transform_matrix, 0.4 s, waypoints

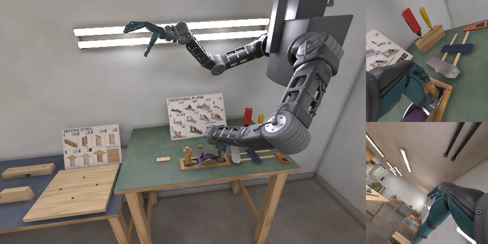R 720 127 651, 75 34 -57, 52 24 82, 96, tips 15 -12 123, 21 106 124, 4 106 125, -13 107 122. L 325 127 49, -2 0 -100, 40 92 0, 34, tips 16 -22 124, 24 -71 125, 6 -71 125, -10 -43 56. Base. Camera 436 902 680, 11 -87 -47, -99 -10 -5
right matrix: -0.419 0.517 0.746 0.720 0.908 0.240 0.344 0.127 -0.001 0.821 -0.570 0.651; gripper: 0.096; thumb: 0.015 -0.012 0.123; index: 0.021 0.106 0.124; middle: 0.004 0.106 0.125; ring: -0.013 0.107 0.122
left matrix: -0.916 0.402 -0.016 0.325 0.402 0.916 0.004 0.127 0.016 -0.003 -1.000 0.049; gripper: 0.034; thumb: 0.016 -0.022 0.124; index: 0.024 -0.071 0.125; middle: 0.006 -0.071 0.125; ring: -0.010 -0.043 0.056
base: 0.000 0.000 0.000

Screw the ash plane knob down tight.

right matrix: -0.420 0.517 0.746 0.720 0.907 0.240 0.345 0.127 0.000 0.821 -0.570 0.651
left matrix: -0.226 0.974 -0.019 0.325 0.974 0.227 0.002 0.125 0.006 -0.018 -1.000 0.050; gripper: 0.019; thumb: 0.016 -0.033 0.122; index: 0.023 -0.065 0.124; middle: 0.006 -0.065 0.123; ring: -0.010 -0.042 0.057
